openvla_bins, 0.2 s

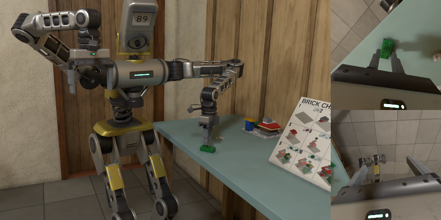R -231 -69 955, -1 97 23, -84 12 -53, 110. L 190 135 1369, -1 97 23, 51 -19 84, 30. Base. Camera 497, 1 -97 -23

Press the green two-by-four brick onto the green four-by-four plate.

128 128 128 128 128 128 255 128 130 128 128 128 128 69 128 128 128
